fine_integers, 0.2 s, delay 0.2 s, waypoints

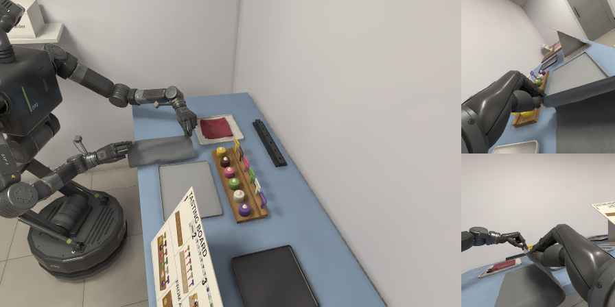R 428 -11 919, 66 73 -19, 62 -38 69, 0, tips 16 45 124, 25 48 125, 6 48 126, -10 43 56, -22 42 51. L 662 100 923, 33 -44 -84, -49 68 -55, 0, tips 17 -49 123, 27 -53 126, 5 -39 121, -10 -43 56, -22 -42 51. Base. Camera 923 -958 1770, -4 75 -66, 99 12 7
42757,-1081,91895,-16517,-17333,-19745,0,1564,4521,12387,2499,4847,12515,563,4780,12558,-1021,4312,5593,-2193,4163,5067,66232,9996,92257,-8810,27090,-8106,0,1663,-4872,12345,2692,-5262,12643,512,-3946,12077,-978,-4334,5568,-2202,-4191,5088,0,0,0

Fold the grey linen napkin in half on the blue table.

41679,1307,89859,-15747,-18389,-19638,56,2028,7832,10503,1752,3121,11665,425,3079,11425,-1056,4221,5595,-2154,4160,5068,65309,12377,90057,-8898,27337,-7658,38,1951,-8002,10531,1777,-3007,11669,344,-3084,11499,-1026,-4297,5565,-2138,-4095,5165,21,-11,-4
